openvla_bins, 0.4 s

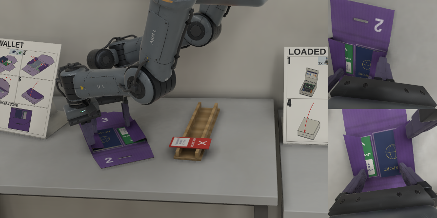R -166 52 1721, 14 98 16, -95 18 -26, 94. L -218 91 1621, 18 87 45, -93 31 -22, 0. Base. Camera 1585, -6 -91 -42

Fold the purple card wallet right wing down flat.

128 128 128 128 128 128 255 148 124 107 115 67 106 4 128 128 128
